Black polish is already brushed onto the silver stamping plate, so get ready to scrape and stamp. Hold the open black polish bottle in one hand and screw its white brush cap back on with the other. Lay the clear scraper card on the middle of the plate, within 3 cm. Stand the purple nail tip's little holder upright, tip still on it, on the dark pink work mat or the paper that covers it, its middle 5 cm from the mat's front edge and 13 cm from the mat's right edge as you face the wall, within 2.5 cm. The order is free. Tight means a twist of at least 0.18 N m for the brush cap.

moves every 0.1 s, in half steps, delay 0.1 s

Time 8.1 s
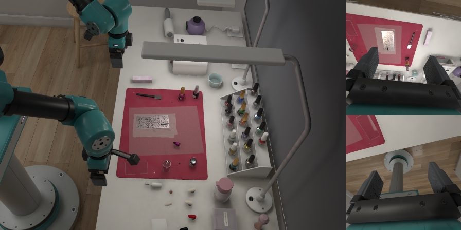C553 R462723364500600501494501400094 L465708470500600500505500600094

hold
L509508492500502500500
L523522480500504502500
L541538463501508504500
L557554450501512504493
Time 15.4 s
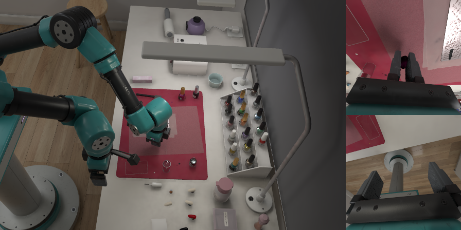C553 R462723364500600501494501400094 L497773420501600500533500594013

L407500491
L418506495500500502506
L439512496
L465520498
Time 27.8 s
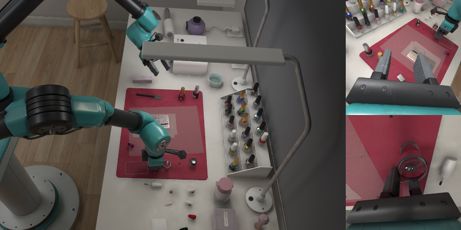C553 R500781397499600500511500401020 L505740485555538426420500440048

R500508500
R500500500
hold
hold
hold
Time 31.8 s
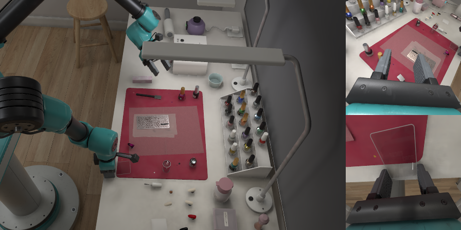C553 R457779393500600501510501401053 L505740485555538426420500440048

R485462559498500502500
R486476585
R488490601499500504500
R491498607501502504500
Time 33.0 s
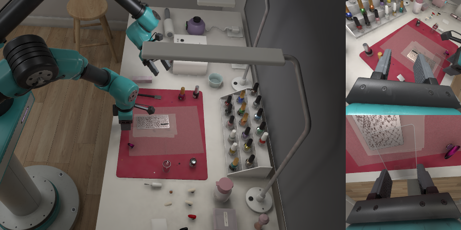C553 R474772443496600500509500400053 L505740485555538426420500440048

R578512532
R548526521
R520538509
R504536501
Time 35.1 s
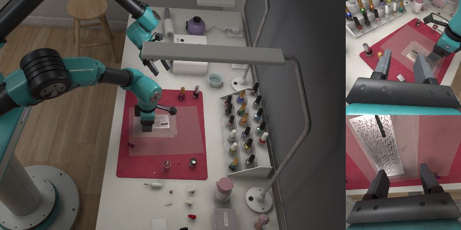C553 R491769433497600500508500400064 L505740485555538426420500440048

R520486389500504500500
R522492397500504498475
R520494401500504498500
R520500397500504498487
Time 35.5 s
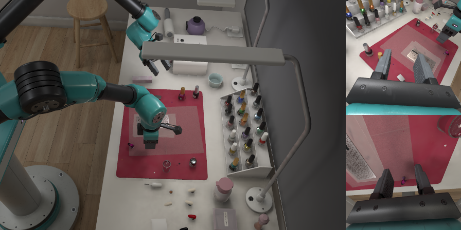C553 R496766410498600500506500400038 L505740485555538426420500440048

R523506391500504498500
R523510391500506498500
R521512395500506498500
R516512414500504498500
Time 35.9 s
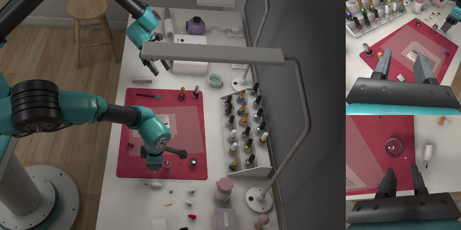C553 R501768387499600501502501400032 L505740485555538426420500440048

R512508439
R508504464498502498500
R504502487
hold
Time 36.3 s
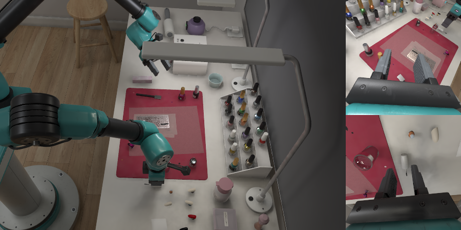C553 R503769378500600500500500400032 L505740485555538426420500440048

hold
hold
R510512498500502500500
R522524496500504500500
R528534495500506500500
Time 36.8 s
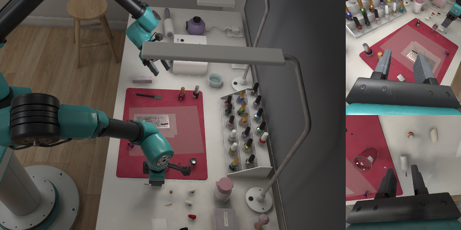C553 R504771378500600500499500400032 L505740485555538426420500440048

R526536496500506500500
R518538497500504500500
R508534499
R502526500
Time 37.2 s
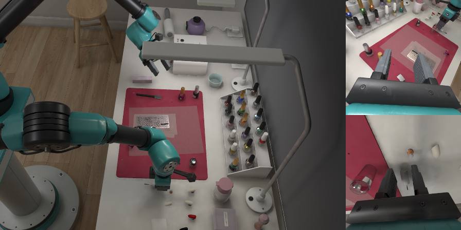C553 R509779377500600500496500400032 L505740485555538426420500440048

R500516500
hold
hold
hold
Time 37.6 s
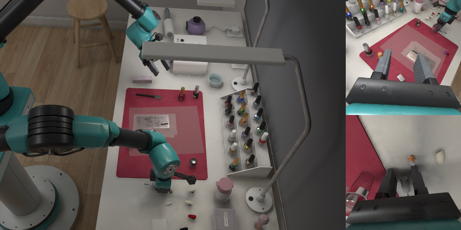C553 R509782377500600500496500400032 L505740485555538426420500440048

R500500500500500500468
hold
hold
hold
hold
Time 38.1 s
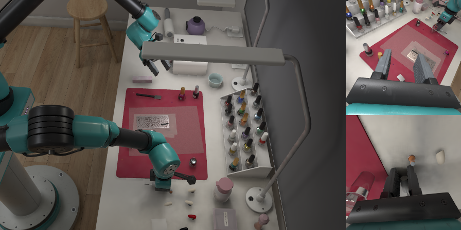C553 R509782377500600500496500400016 L505740485555538426420500440048

hold
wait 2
R500478500 L507504479
R498454500502500498500 L515508455
R496432499503494491500 L527512427500502500500
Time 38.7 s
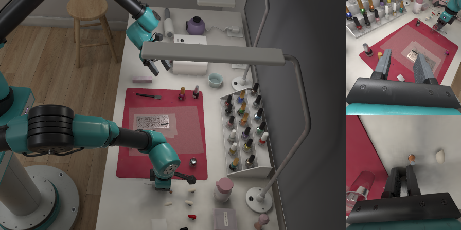C553 R509779377501600500496500400016 L506741482555538426420500440048

R493424497504486485500 L534518409
R489430496508474474500 L537522395498502500500
R485442496512468464500 L538526388498502502500
R483450495514466459500 L539530390
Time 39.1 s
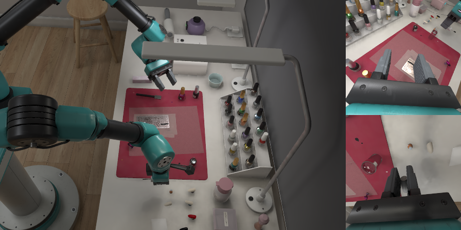C553 R507764376516599506510504401016 L514745462554537424419499442048

R483452497516466459500 L537534395
R486462498515472467500 L531530414
R489472498514480475500 L524526433
R490476500513482478500 L519522444
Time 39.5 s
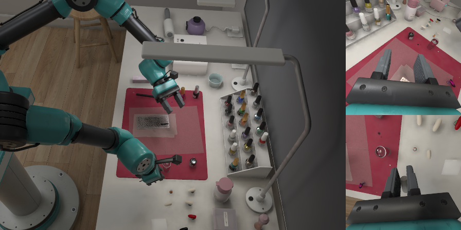C553 R504754376539590522534508406016 L521752441553538424419499442048

R488476498513482478500 L521524442
R483468497518478471500 L528536422
R480462499522472464500 L535548407502498498500
R477458498526470459500 L533548405
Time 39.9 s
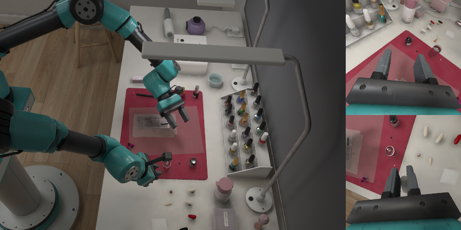C553 R501747375551577538550510414016 L527759425554538424419499442048

R477460498530472459500 L530542420500496500500
R475462498532472460500 L521532440
R473464498532472462500 L514522459
R473466498534472462500 L507510483
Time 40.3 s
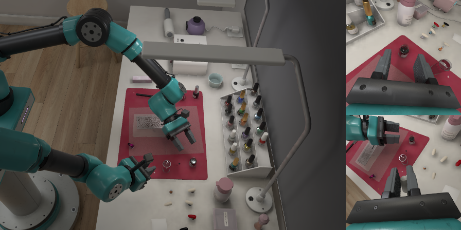C553 R496738375560549563569509428016 L533767409555538426420499441048

R475468496536474462500
R475470496537476464500
R475474494537476466500
R477480496532480471500
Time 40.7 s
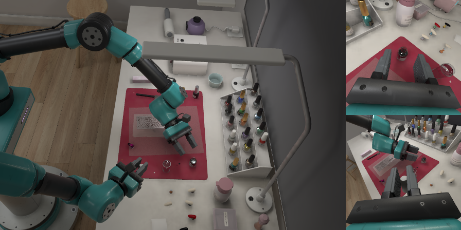C553 R490731374555513582583504444016 L533768408555538426420500440048

R483486497523486478500
R491492497513492490500
R500498498504496497500
hold
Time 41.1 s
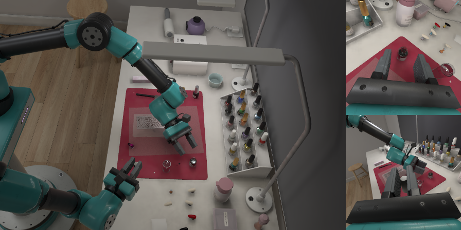C553 R487728373548495588588500452016 L533768408555538426420500440048

hold
L508512489
L516526475
L519530470
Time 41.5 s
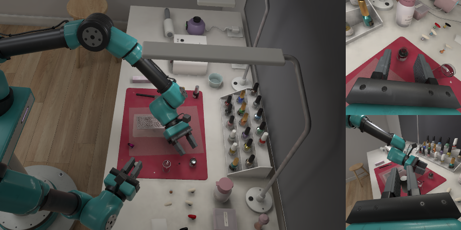C553 R487728373548495588588500452016 L535770406555538426420499440048

L520526474
L517522479
L511518482
L507508491
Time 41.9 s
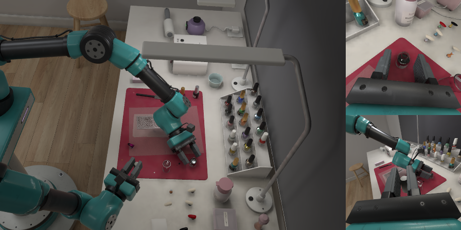C553 R487728373548495588588500452016 L538775401555538426420500440048

L503502495
hold
hold
L500500500500500498460
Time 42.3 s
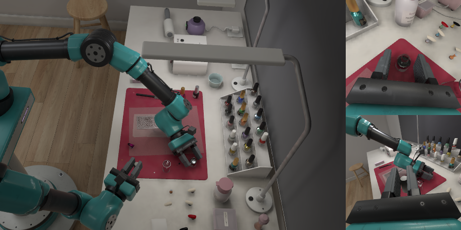C553 R487728373548495588588500452016 L539776400555538426420500440048

L500500500500500500460
L500500500500500500460
L500500500500500500462
hold
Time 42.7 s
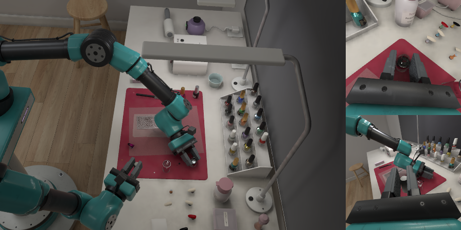C553 R487728373548495588588500452016 L539776400555538426420500440028

hold
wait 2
L497480505
L491460508500502500500
L479444507500512500500
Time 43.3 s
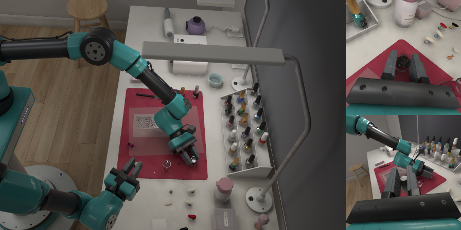C553 R487728373548495588588500452016 L538771401555537425420500441027

R501500504500498500500 L462444506500524500500
R505500519500486500500 L450446504502534500500
R512500535500474500500 L441456501500542500500
R515500544500464500500 L439462502500544500500
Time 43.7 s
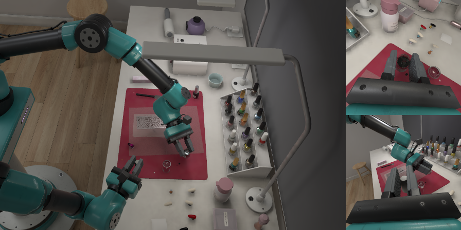C553 R488728377538495592592500461016 L528760402536538415408500461027

R516500550500460500500 L438468504500544500500
R517500552500458500500 L438474504500546500500
R518500550500458500500 L440482506500546500500
R518500548500458500500 L442486505500546502500
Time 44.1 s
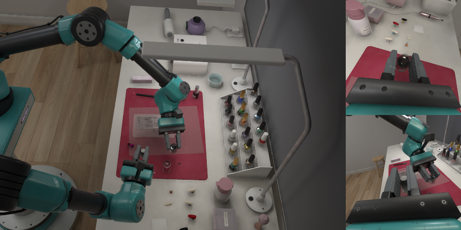C553 R492728388508495600600500492016 L515754403507538408400501493027

R516500548502458500500 L442492507500546502500
R512500549502458500500 L442498507500546500500
R506500548500462500500 L445500509500546500500
R496502547500464500500 L443500509500546500500
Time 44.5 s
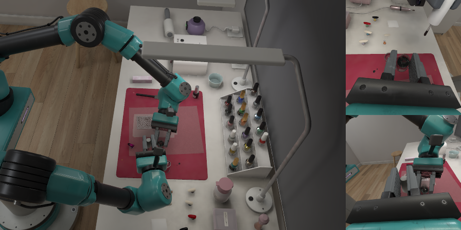C553 R495728399477495597597500523016 L502753405476538411404500526027

R485502543500468500500 L445500511500544500500
R480502538500474500500 L453502510500540500500
R482502529500478500500 L461502508500532500500
R488502516 L478502504500518502500
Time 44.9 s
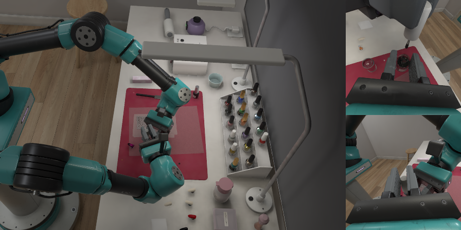C553 R491728407457495590590500543016 L492753407452538421415500552027

R497500505500496500500
R500500500
L500500500
hold
R501508504
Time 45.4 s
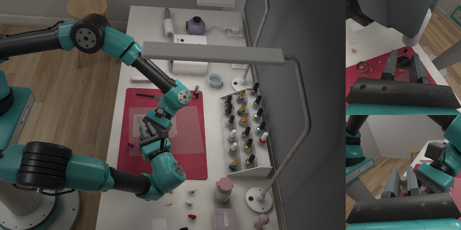C553 R490729408455495589589500545016 L491753407449538423416499555027

R501516508
R499524508
R499530504
R500530500
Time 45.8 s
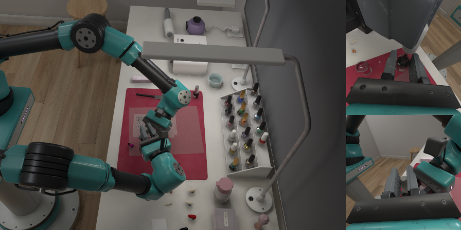C553 R490733409455495589589500545016 L491753407449538423416499555027

R502526500
R502516500
hold
hold
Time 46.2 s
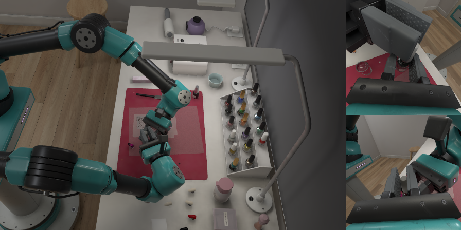C553 R491737409455495589589500545016 L491753407449538423416499555027

hold
hold
hold
hold
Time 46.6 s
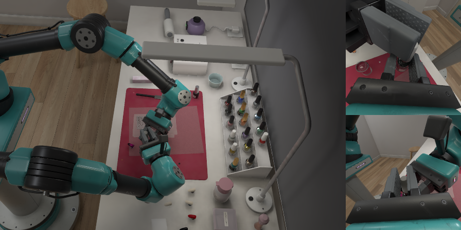C553 R491737409455495589590500545016 L491753407449538423416499555027

hold
hold
hold
hold
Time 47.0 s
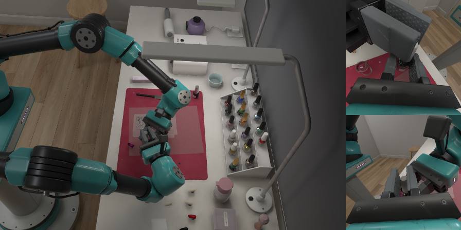C553 R491737409455495589590500545016 L491753407449538423416499555027

hold
hold
hold
hold
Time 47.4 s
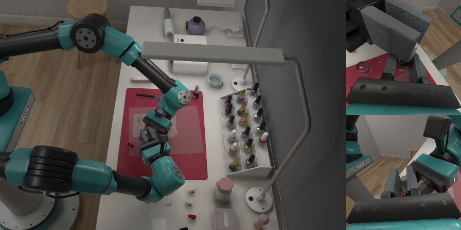C553 R491737409455495589590500545016 L491753407449538423416499555027

hold
hold
hold
hold
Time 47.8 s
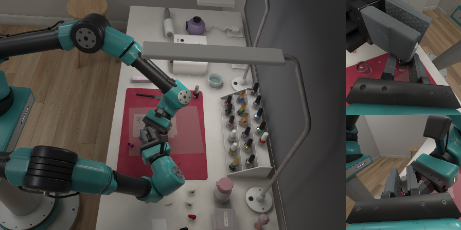C553 R491737409455495589590500545016 L491753407449538423416499555027

hold
hold
hold
hold
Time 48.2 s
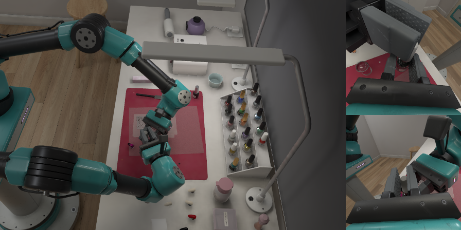C553 R491737409455495589590500545016 L491753407449538423416499555027

R498500498
R498504498
R500508500
R500510502
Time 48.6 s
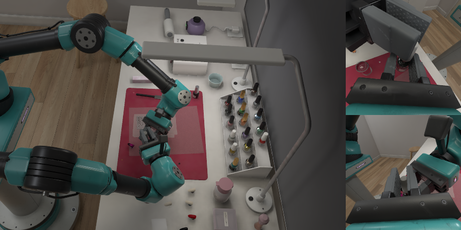C553 R490737409455495589590500545016 L491753407449538423416499555027

R500498500
hold
hold
hold
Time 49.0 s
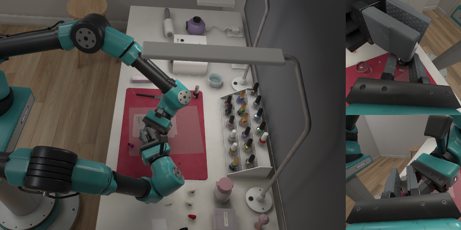C553 R490737409455495589590500545016 L491753407449538423416499555027

hold
hold
hold
hold
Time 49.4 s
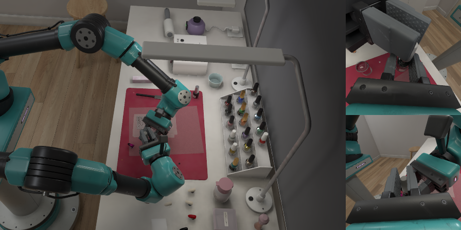C553 R490737409455495589590500545016 L491753407449538423416499555027

hold
hold
hold
hold
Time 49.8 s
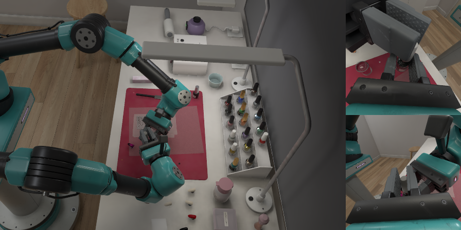C553 R490737409455495589590500545016 L491753407449538423416499555027

hold
hold
hold
R500502500
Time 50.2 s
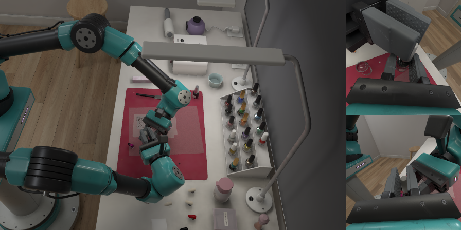C553 R490737409455495589590500545016 L491753407449538423416499555027

hold
hold
R500502500
hold
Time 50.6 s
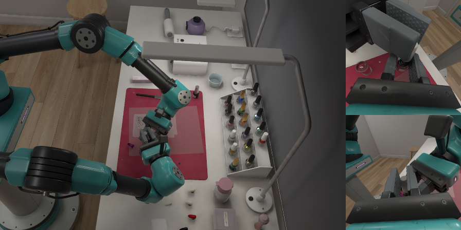C553 R490737409455495589590500545016 L491753407449538423416499555027

hold
hold
hold
R498502500
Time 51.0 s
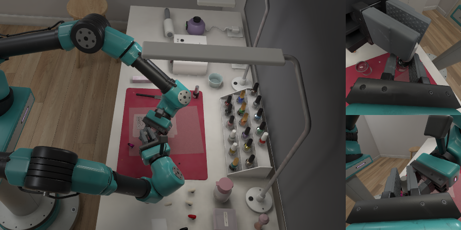C553 R490738409455495589590500545016 L491753407449538423416499555027

R500502502
R502502502
hold
R502502498
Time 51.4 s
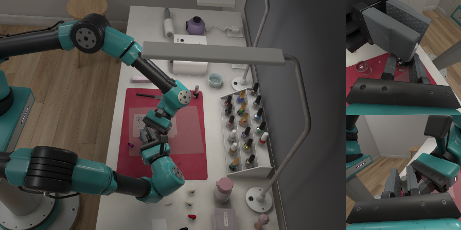C553 R491738409455495589589500545016 L491754407449538423416499555027

R499502496
hold
R498502498500500500500
hold
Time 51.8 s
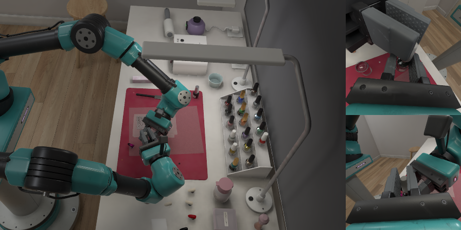C553 R490738409455494589590499545016 L491754407449538423416499555027

R496502501
hold
R498502502
R499502504
